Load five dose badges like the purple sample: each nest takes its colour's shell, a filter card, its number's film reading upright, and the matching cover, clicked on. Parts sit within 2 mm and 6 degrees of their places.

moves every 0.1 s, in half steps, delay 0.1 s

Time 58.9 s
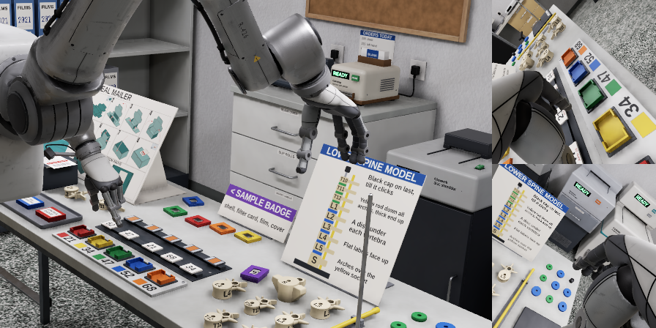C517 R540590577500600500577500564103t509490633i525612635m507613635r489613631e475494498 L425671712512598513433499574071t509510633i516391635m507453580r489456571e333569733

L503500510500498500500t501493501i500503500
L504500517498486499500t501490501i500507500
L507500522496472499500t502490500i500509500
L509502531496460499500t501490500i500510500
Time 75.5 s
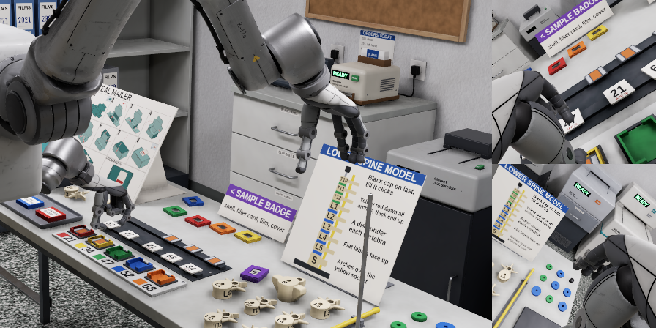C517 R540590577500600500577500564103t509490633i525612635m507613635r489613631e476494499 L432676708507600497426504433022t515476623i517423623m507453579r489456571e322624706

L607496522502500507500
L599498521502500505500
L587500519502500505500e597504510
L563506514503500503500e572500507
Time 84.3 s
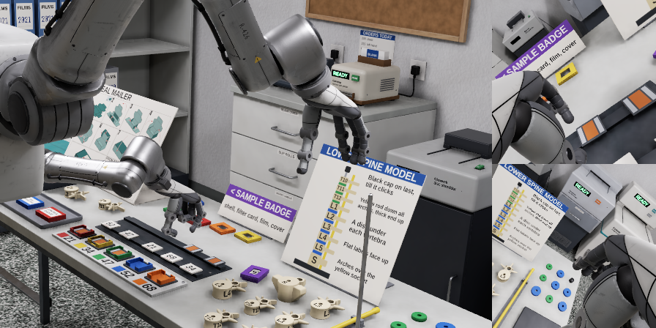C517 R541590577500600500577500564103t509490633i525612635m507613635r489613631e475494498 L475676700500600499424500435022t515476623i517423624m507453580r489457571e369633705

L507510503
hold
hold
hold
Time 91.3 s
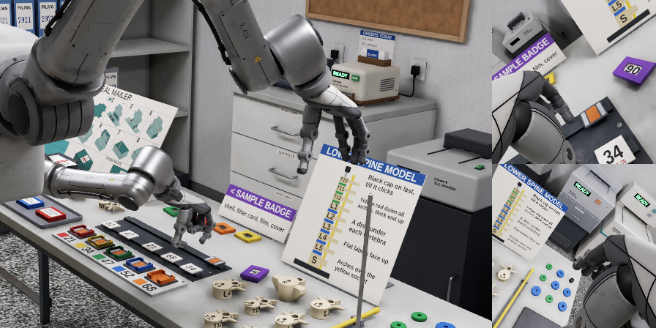C517 R541590577500600500577500564103t509490633i525612635m507613635r489613631e475494499 L483675682502600499426500433022t515476622i517423624m507453580r489456571e378639695

L549510512502500501500
L525514508
L507510505
L499502502
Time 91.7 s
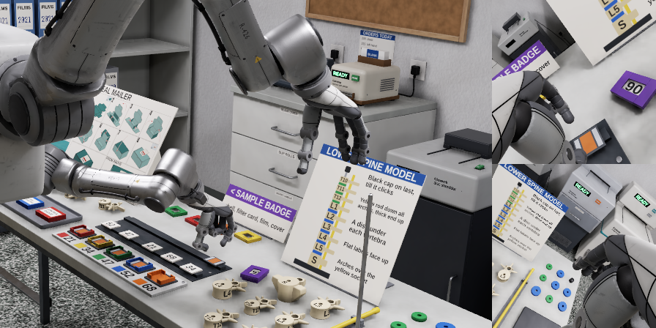C517 R541590577500600500577500564103t509490633i525612635m507613635r489613631e475494498 L493678685500600500426500433022t515476622i517423624m507453580r489456571e389636694

hold
hold
L498508499
L497518501
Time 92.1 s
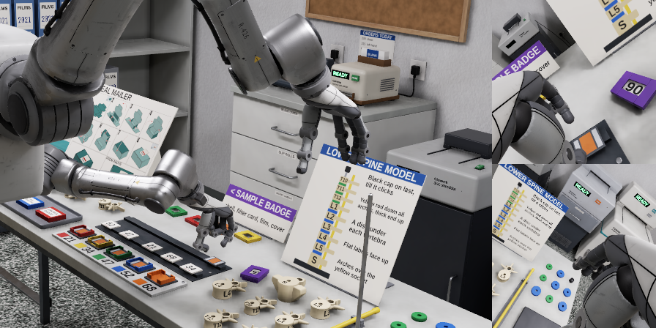C517 R541590577500600500577500564103t509490633i525612635m507613635r489613631e475494499 L493678685500600500426500433022t515476622i517423624m507453580r489456571e389637693

L497528501502502501500
L498530499e501500496
L498526499500500500500
L497518501
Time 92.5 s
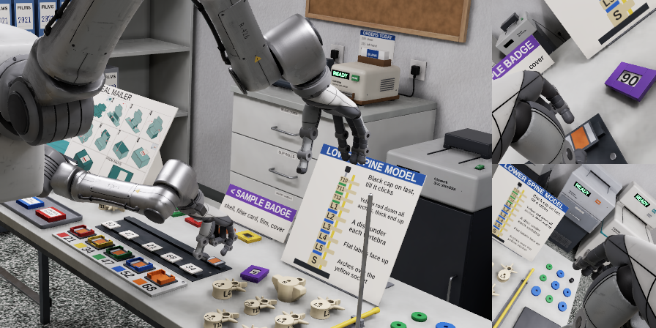C517 R541590577500600500577500564103t509490633i525612635m507613635r489613631e475494498 L493684685500600500425500434022t515476622i517423624m507453580r489456571e388637692

L497510501
hold
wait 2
Lt501496500i500504500
Lt501495500i500505500
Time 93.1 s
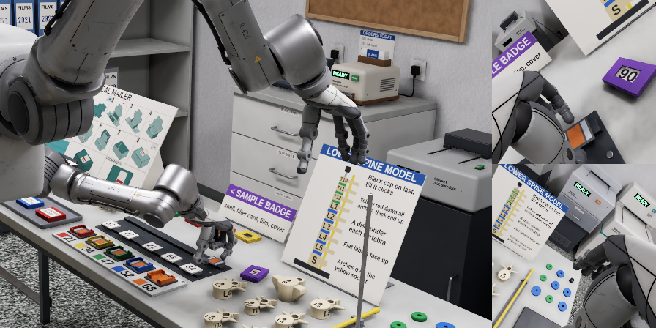C517 R541590577500600500577500564103t509490633i525612635m507613635r489613631e475494498 L493686685500600500426500433022t515476622i517423624m507453580r489456571e388638692

Lt501495500i501505500
Lt501495500i501505500
Lt500499500i500503500
Lt500497499i500503499
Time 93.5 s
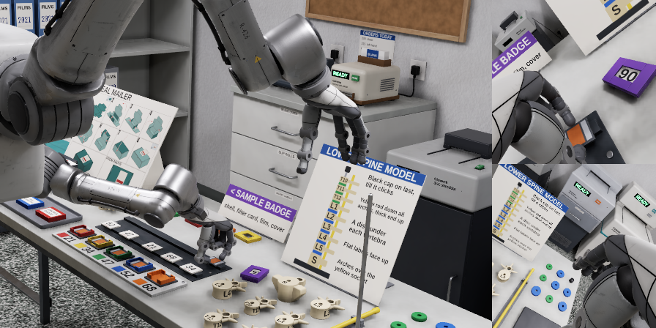C517 R541590577500600500577500564103t509490633i525612635m507613635r489613631e475494498 L493686685500600500426500433014t516471623i518428624m507453580r489456571e388638692

Lt500495498i500505497m500500497r500500497
Li501505498
L498492499t501494499m500500496r500500497
L498480499t501493499i501506499m500500497r500500497
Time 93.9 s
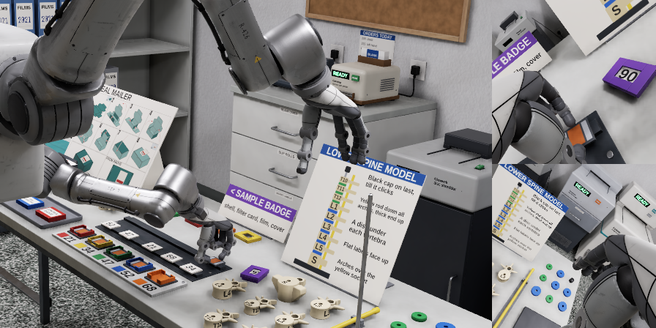C517 R541590577500600500577500564103t509490633i525612635m507613635r489613631e475494498 L493686685500600500426500433014t516471622i518429623m507453578r489456569e388638692

L490466494i501507498m500500497r500500497
L473456481499500502500t500492498i501508497m500500497r500500497
L453458460497500503500t501491497i502509496m500500497r500499497
L432472442497500503500e469516497
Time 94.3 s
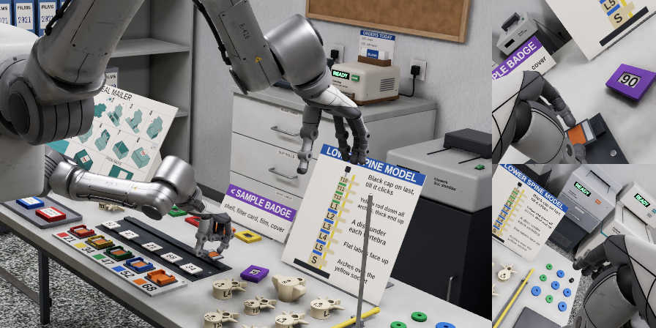C517 R541590577500600500577500564103t509490633i525612635m507613635r489613631e475494498 L491680683500600500426500433013t516470623i518429624m507453574r489456565e387638693

L419486432499500504500t501491497m500500497r500499497e461522489
L414496428498500506500e457528479
L422502431496500505500e460526476
L431506439t501491498m500499498r500499499e464524476
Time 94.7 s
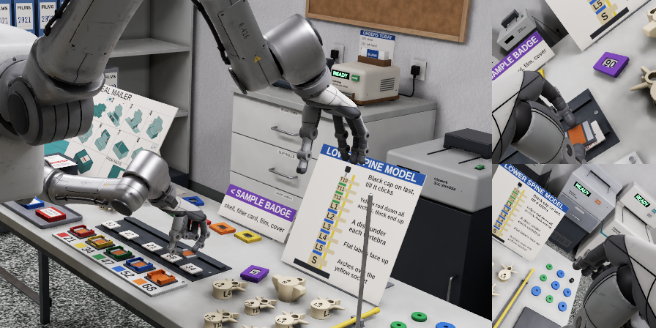C517 R541590577500600500577500564103t509490633i525612635m507613635r489613631e475494499 L475676669498600498426497433013t516470622i519429624m507453570r489455562e378642690

L447510454497500503500e471518480
L466516472
L482516486
L493508495499500502500
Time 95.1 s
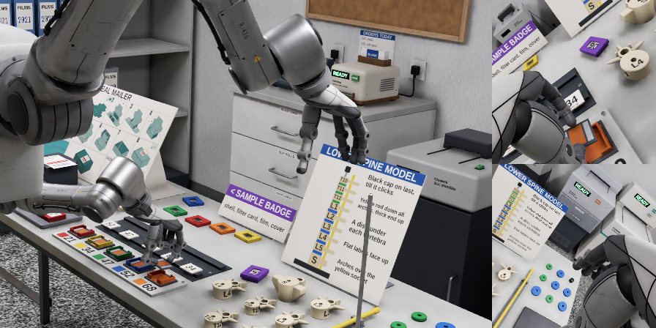C517 R541590577500600500577500564103t509490633i525612635m507613635r489613631e475494499 L464678659496600496426495433013t516470623i519429624m507452568r489454561e371646686

hold
hold
hold
L497506501499494502500
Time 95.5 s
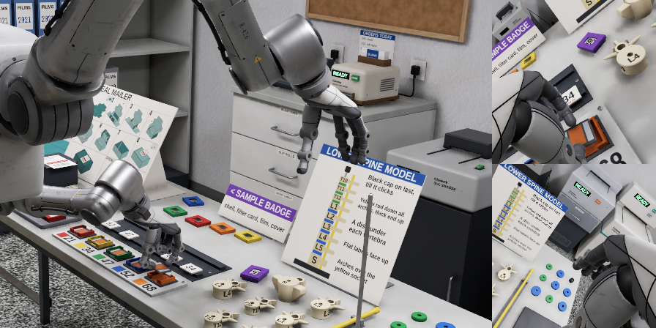C517 R541590577500600500577500564103t509490633i525612635m507613635r489613631e475494499 L463680659496600496426494433013t516470623i519429624m507452568r489454561e371647686

L497512503500490504500
L499514502
L499514502500498500500
L498510499496500494500
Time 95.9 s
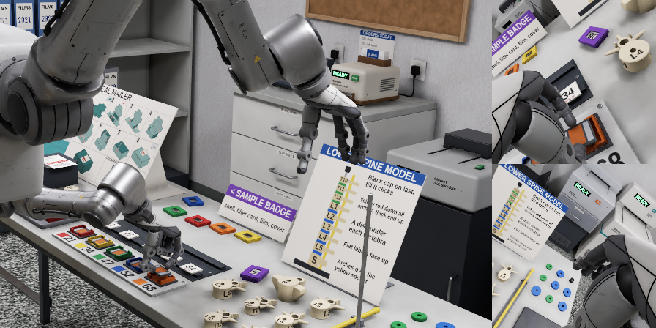C517 R541590577500600500577500564103t509490633i525612635m507613635r489613631e475494498 L463682659494600496429492430013t516470623i519429624m507452568r489454561e372648684

L498504499493498491500
L497500501491498490500
L497500501493500491500
L499502504499500491500
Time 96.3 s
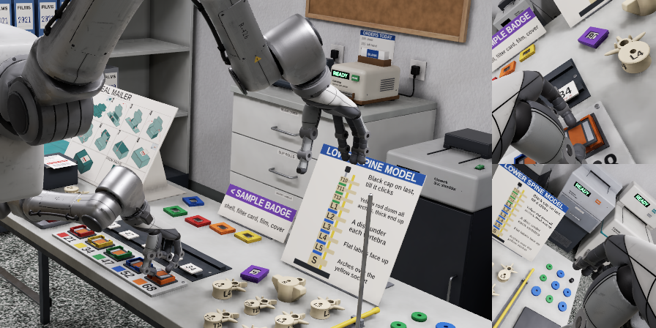C517 R541590577500600500577500564103t509490633i525612635m507613635r489613631e475494499 L464683659498600491429493430013t516470623i519429624m507452568r489454561e368648684

L499504504506500490500
L496508500509500488500
L494510498509500488500
L494508498
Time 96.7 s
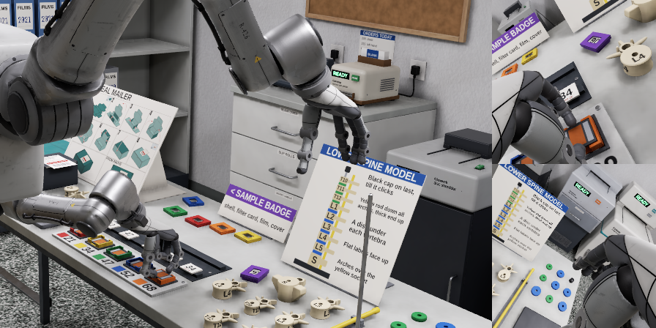C517 R541590577500600500577500564103t509490633i525612635m507613635r489613631e475494499 L464685659506600494429500430014t516470623i519429624m507452568r489454561e364649683

L496502499501500496500
Le503496508
hold
hold
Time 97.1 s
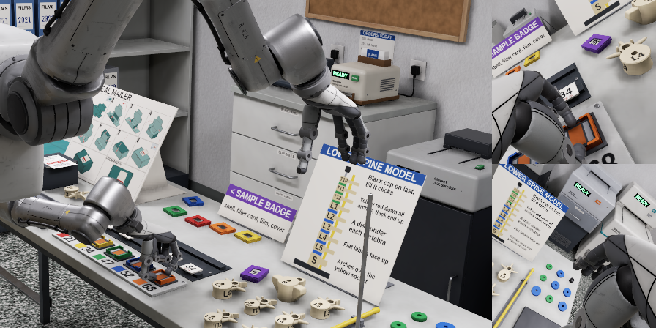C517 R541590577500600500577500564103t509490633i525612635m507613635r489613631e475494499 L464686659509599496429504430014t516470623i519429624m507452568r489454561e363649683

hold
Lt502494498i500506498
L498496499t500499500i500501500
Lt500501500i500499500
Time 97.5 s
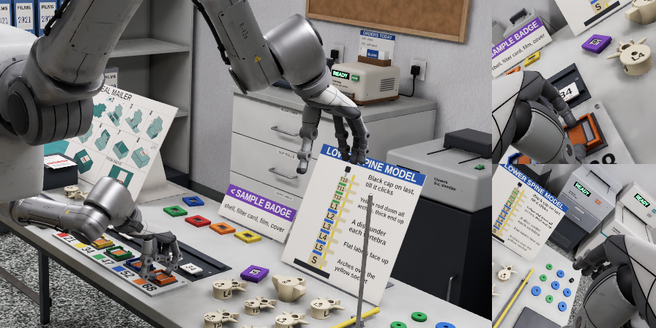C517 R541590577500600500577500564103t509490633i525612635m507613635r489613631e475494499 L464686659509599496429504430014t516470623i518429624m507452568r489454561e363649684

L497496501
L497496501t500502500i500498500
L497492501t499504500i499496500m500501505r500501504
L498482499502500501500t499505500i499495500m500502508r500501506
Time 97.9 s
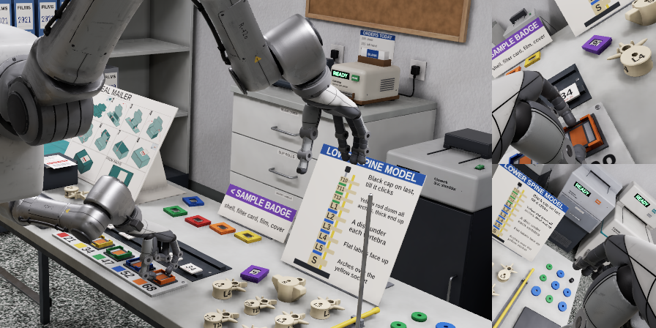C517 R541590577500600500577500564103t509490633i525612635m507613635r489613631e475494499 L464685659509599496429504430015t516471623i519428624m507452568r489454561e363649684

L501472503501502503500m500501508r500501506
L515460512500502504500m500500506r500501506
L529454526502502505500t500500499m500499504
L544466541504504506500r500501503
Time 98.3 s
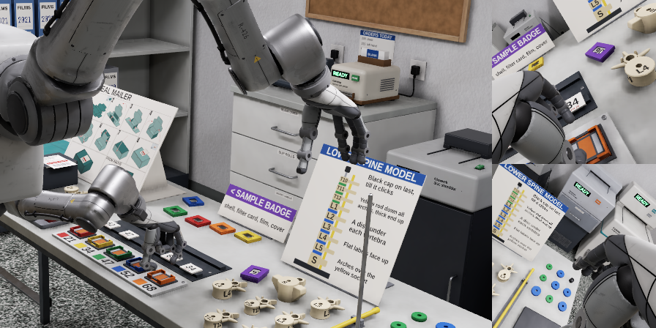C517 R541590577500600500577500564103t509490633i525612635m507613635r489613631e475494499 L466678661507600497428503430022t515476623i518423624m507453578r489456569e366648685

L553484551503504508500e555470530
L552496548503504508500m500500501e550472526
L541504537502502505500e538478517
L526510523503502503500
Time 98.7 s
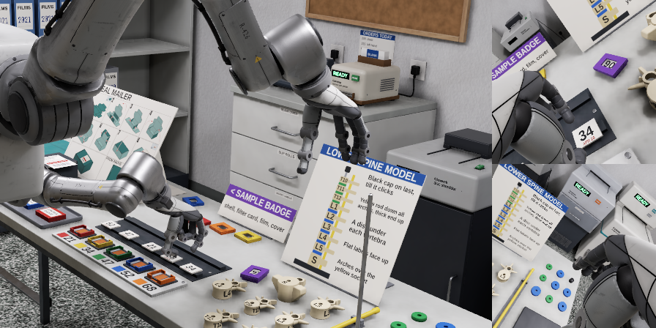C517 R541590577500600500577500564103t509490633i525612635m507613635r489613631e475494498 L477676671501600499426500433021t515476622i518423624m507453580r489457571e377643690

L511512511
L501508503
L497502501
hold
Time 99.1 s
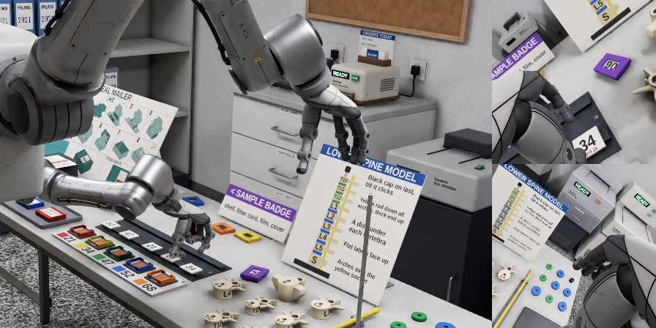C517 R541590577500600500577500564103t509490633i525612635m507613635r489613631e475494498 L480678673500600500426500433021t515476622i518423624m507453580r489457571e380641691

hold
L497508501
L498518499
L498526499
L498530499
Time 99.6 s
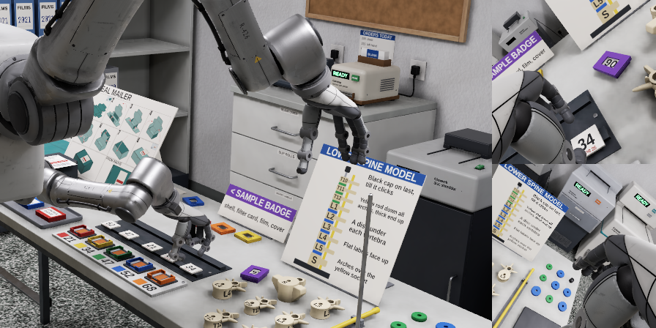C517 R541590577500600500577500564103t509490633i525612635m507613635r489613631e475494498 L480680673500600500426500433021t515476622i518423624m507453580r489457571e380642690

L497526501
L496518500
L496510500
hold
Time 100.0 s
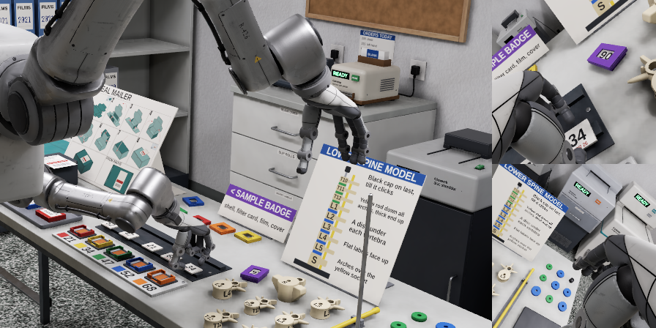C517 R541590577500600500577500564103t509490633i525612635m507613635r489613631e475494498 L480686673500600500426500433021t515476622i518423624m507453580r489457571e379643689

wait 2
Lt501497500i500504499
Lt501495500i500506499
Li500505500
Lt501496500i501504500
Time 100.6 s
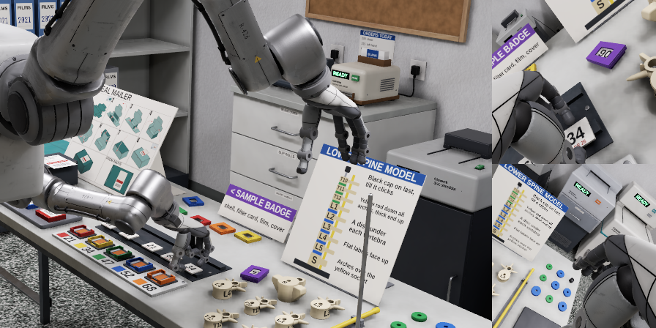C517 R541590577500600500577500564103t509490633i525612635m507613635r489613631e475494498 L480686673500600500426500433019t516474622i518425623m507453580r489457571e378643689

Lt500499500i500505500
Lt500498500i500502499
Lt500495499i500504498m500500497r500500498
Lt500495499r500500497
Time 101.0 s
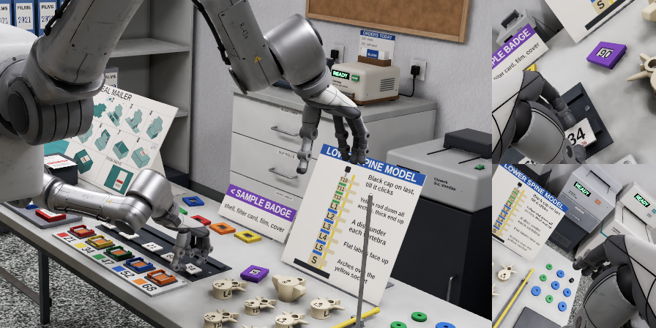C517 R541590577500600500577500564103t509490633i525612635m507613635r489613631e475494498 L480686673500600500426500433014t516472622i518429624m507453580r489457571e378643689

L498492499t501494499i501504499m500500496r500500497
L498482499m500500497r500500497
L492470505i501505498m500500497r500500497
L478460513t501493498i501507498m500500497r500499497e491488522
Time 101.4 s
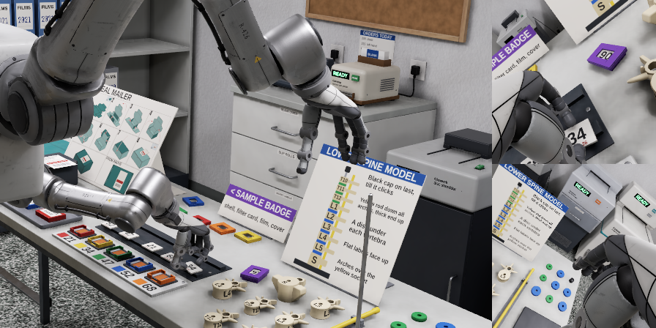C517 R541590577500600500577500564103t509490633i525612635m507613635r489613631e475494498 L480684673500600500426500433013t516471622i518429624m507453576r489457567e379643689

L457460522497500501500
L433468534t501492498i501509497m500500497r500499497
L416482545
L410492549499500504500t501491498m500500497r500499497e413484535
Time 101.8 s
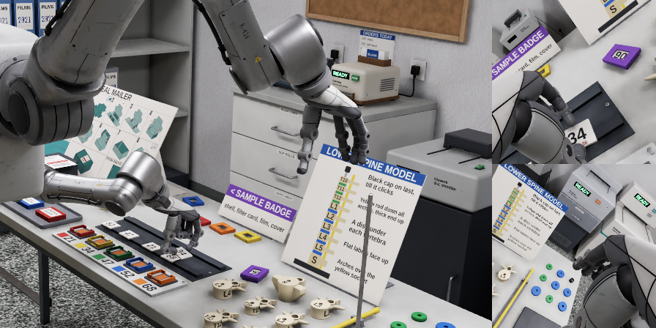C517 R541590577500600500577500564103t509490633i525612635m507613635r489613631e475494498 L472677678500600499426499433013t516471622i518429624m507453572r489456564e371641695

L408498550e411478536
L408500550499498504500t501491498m500499498r500499498e406474532
L408500550e404470527
L408500550497500503500
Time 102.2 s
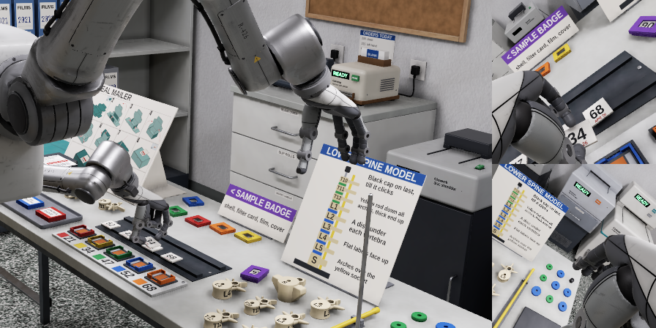C517 R541590577500600500577500564103t509490633i525612635m507613635r489613631e475494499 L452676688498600498426497433013t516471623i518429624m507453569r489454561e351637702

L408500550
L408500548
L416502545499500502500
L430506537e431452512
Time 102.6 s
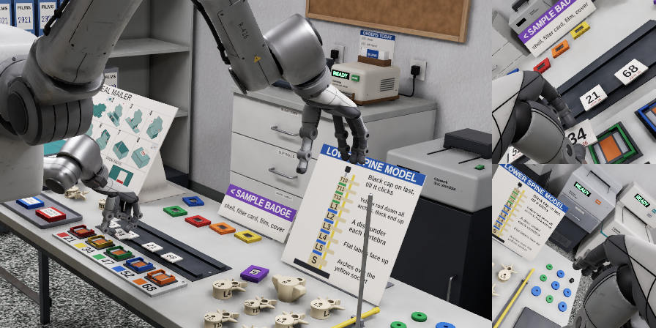C517 R540590577500600500577500564103t509490633i525612635m507613635r489613631e475494499 L433676699497600497426495433014t516471623i518429624m507452569r489454560e329628706

L449510527499498502500e452464507
L470516516
L486514508499500502500
L495506502
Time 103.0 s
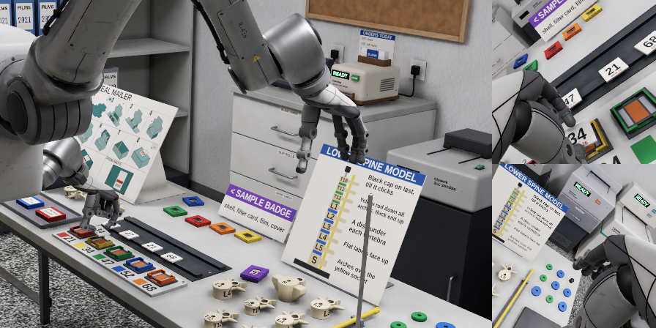C517 R540590577500600500577500564103t509490633i525612635m507613635r489613631e475494499 L422679705496600496427494432014t516471623i518429624m507452569r489454560e318621707

hold
hold
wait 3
L501498498
hold
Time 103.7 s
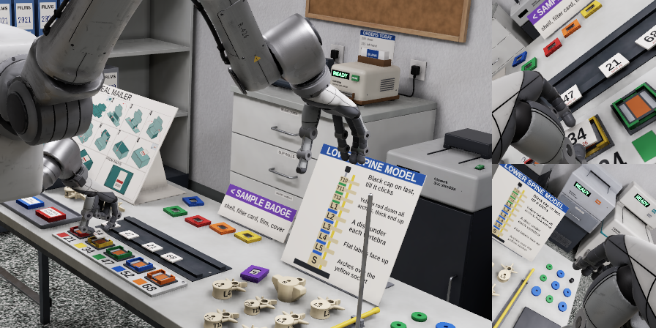C517 R540590577500600500577500564103t509490633i525612635m507613635r489613631e475494499 L421680706495600496426493433014t516471623i518429624m507452569r489454560e317621707

L499498497
hold
hold
L499506502494498498500
L499512504489496496500
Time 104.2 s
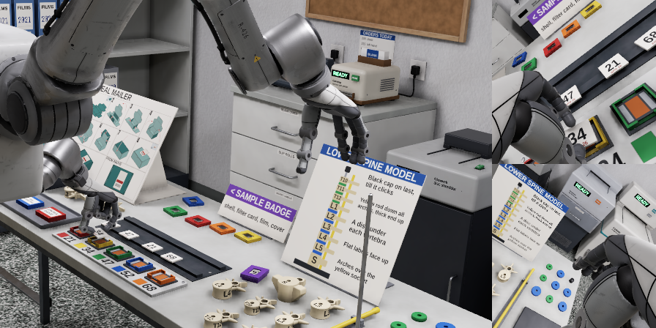C517 R540590577500600500577500564103t509490633i525612635m507613635r489613631e475494499 L421679706495600496426493433014t516471623i518429624m507452569r489454560e318621707

L497514503
L498514499
L500510496495500496500
L501504496492500493500
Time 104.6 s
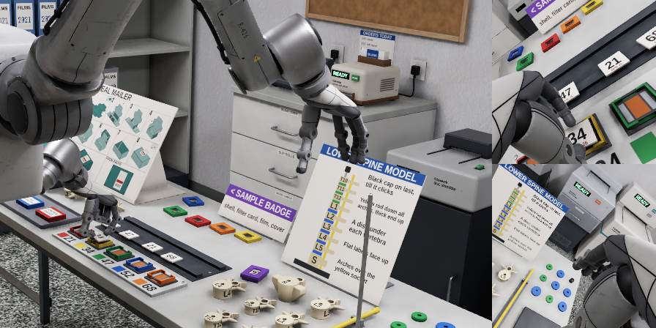C517 R540590577500600500577500564103t509490633i525612635m507613635r489613631e475494499 L421683706497600491427491432014t516471623i518429624m507452569r489454560e317621706

L500502500491500490500
L499502504493500491500
L499502504500500489500
L499502502506500490500
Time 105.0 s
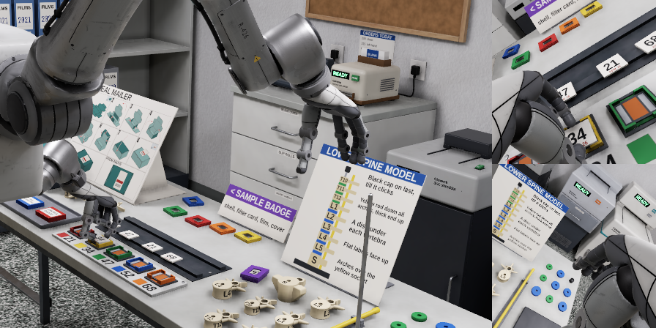C517 R540590577500600500577500564103t509490633i525612635m507613635r489613631e475494499 L422684706503599485427491432014t516471623i518429624m507452569r489454560e314620705

L496504499509500488500
L495504496509498488500
L497502497507498492500
L499500497503500497500
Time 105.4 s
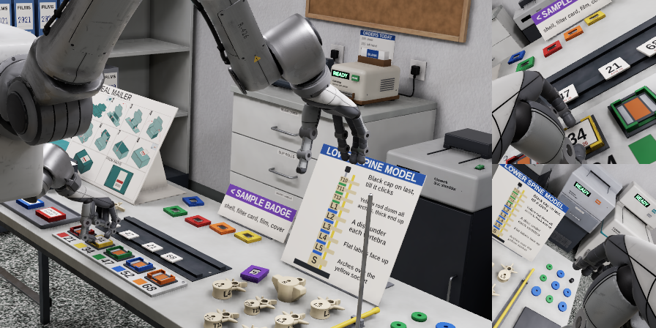C517 R540590577500600500577500564103t509490633i525612635m507613635r489613631e475494499 L422685706511599490427501432014t516471623i518429624m507452569r489454560e310623700

L498500499
hold
hold
hold
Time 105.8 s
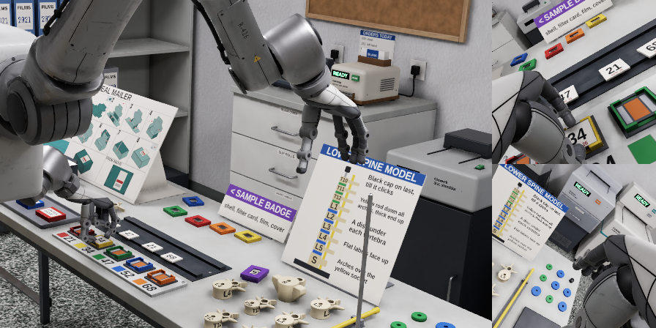C517 R540590577500600500577500564103t509490633i525612635m507613635r489613631e476494499 L422685706512599491427503432014t516471623i518429624m507452569r489454560e310624699

Lt501495499i501504499
L498498499t500501500i500501500
L498496499i500499500
hold
L498496499t500502500i500497500m500500501r500500501
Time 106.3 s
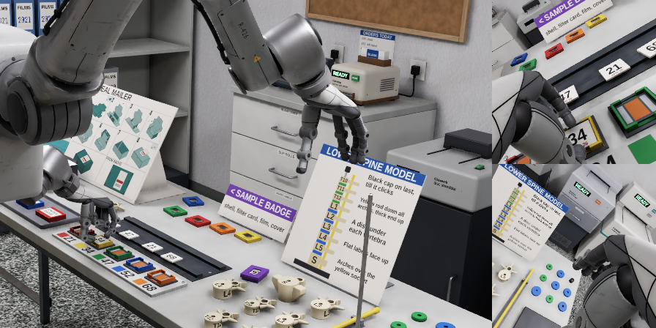C517 R540590577500600500577500564103t509490633i525612635m507613635r489613631e476494499 L422684706512599491427502432014t516471623i518429624m507452569r489454560e310624699

L498492499t499504500i499495500m500501506r500502505
L500478500502500501500i499495500m500502508r500501506
L507462505503500503500m500501508r500501506
L531458525505502508500t500501499m500500505r500501506e544484543
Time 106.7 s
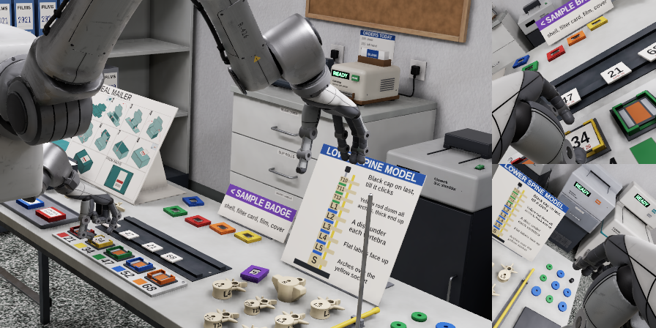C517 R540590577500600500577500564103t509490633i525612635m507613635r489613631e476494499 L422681706511599492427503432020t515475623i517424624m507454576r489456565e310623700

L555464547506502511500e573486556
L566480556508500512500m500499502e582494549
L560494551509500510500r500500501
L541508533508502507500r500500501
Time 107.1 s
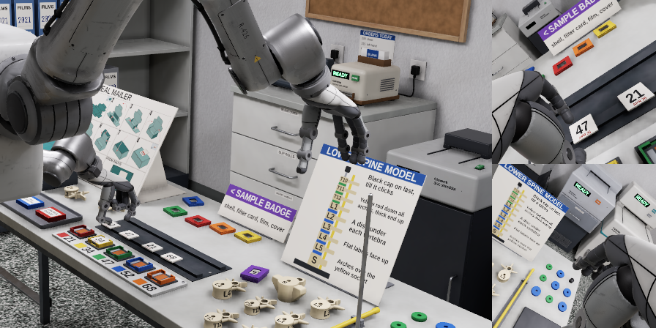C517 R541590577500600500577500564103t509490633i525612635m507613635r489613631e476494498 L432676715505600496426501432021t515476622i517423624m507453579r489457570e322621709

L521514517505502504500
L506510507504500501500
L499502502
hold
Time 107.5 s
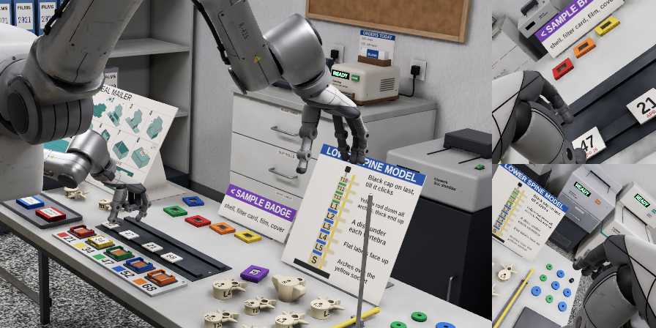C517 R540590577500600500577500564103t509490633i525612635m507613635r489613631e476494498 L438678720500600500426500433021t515476622i517423624m507453580r489457571e330622711

L498498499500500500500
hold
L498500499
L498508499
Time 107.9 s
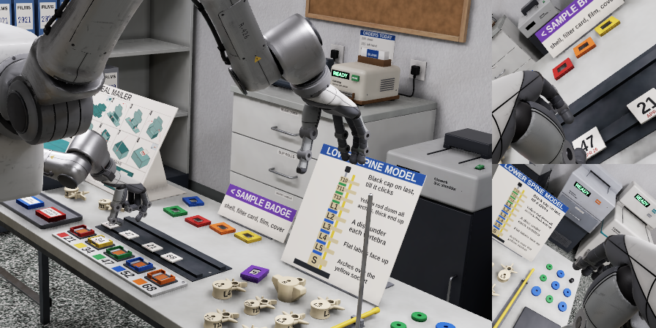C517 R541590577500600500577500564103t509490633i525612635m507613635r489613631e476494498 L438678720500600500426500433021t515476622i517423624m507453580r489457571e330622711

L498518499
L498526499
L499530497
L499526497
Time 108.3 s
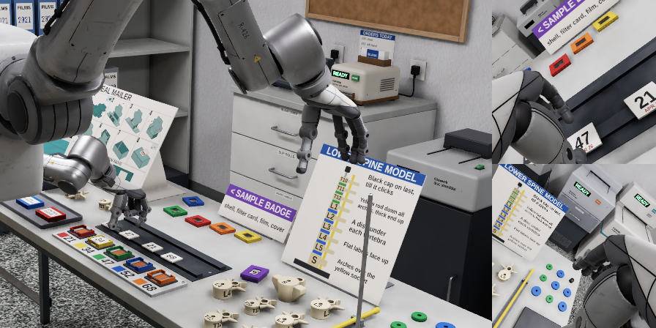C517 R540590577500600500577500564103t509490633i525612635m507613635r489613631e476494498 L438683720500600500426500433021t515476622i517423624m507453580r489457571e330624710

L498518499500500500500
L498508499
hold
hold
